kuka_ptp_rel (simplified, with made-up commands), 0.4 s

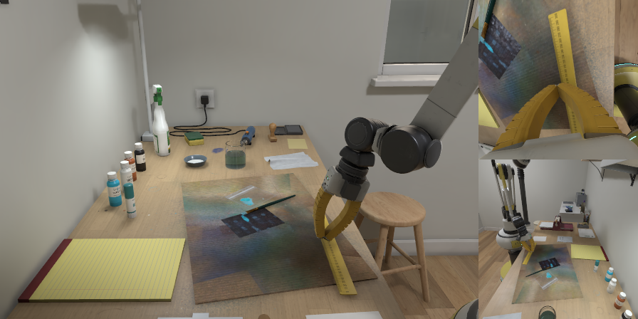R joints 10 23 157 14 80 -146, 460 -9 789, 21 21 -95, -68 -67 -30, 0. Torso joints 12. Camera 44 673 1287, 66 -65 -36, -70 -71 -1

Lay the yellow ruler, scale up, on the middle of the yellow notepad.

PTP_REL {A1 -0.42, A2 2.04, A3 2.01, A4 -0.08, A5 -0.09, A6 0.42}
GRIP(0.3)
